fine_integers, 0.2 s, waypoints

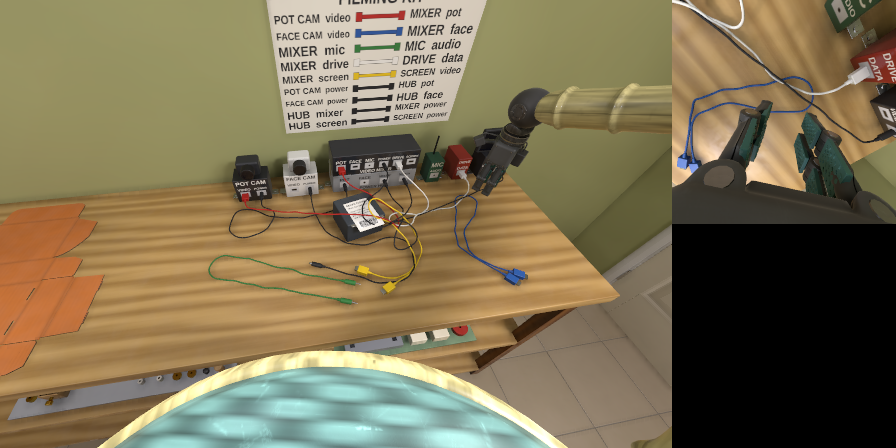R 781 -412 113, 4 2 -100, 76 -64 2, 42. Base. Head 3 48. Camera 129 3 635, 67 3 -75, 5 -100 0
78146,-41199,11265,28474,13256,636,4162,0,0,0,510,8409

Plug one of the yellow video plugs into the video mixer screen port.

73870,-36730,11591,27095,16250,489,4163,-7,0,-3,510,8409
